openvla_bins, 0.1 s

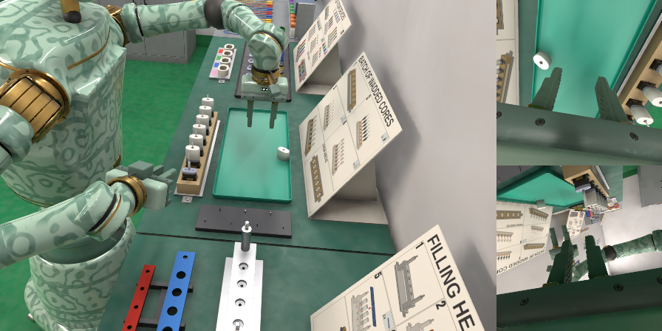R -168 15 815, 30 -26 92, -94 -25 23, 18. L 33 -112 1048, -6 80 60, -100 -6 -2, 46. Base. Camera 678, 5 -80 -60

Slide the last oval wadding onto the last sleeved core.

128 128 128 128 128 128 42 138 126 131 127 146 141 107 128 128 128
